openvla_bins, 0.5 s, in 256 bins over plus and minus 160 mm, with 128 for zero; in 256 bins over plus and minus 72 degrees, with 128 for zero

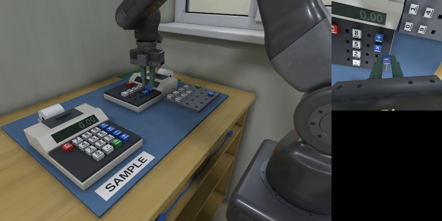R -64 -99 721, 0 87 50, 94 17 -30, 19. Base. Camera 377, 1 -86 -50

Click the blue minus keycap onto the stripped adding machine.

106 139 136 128 148 140 0 128 128 128
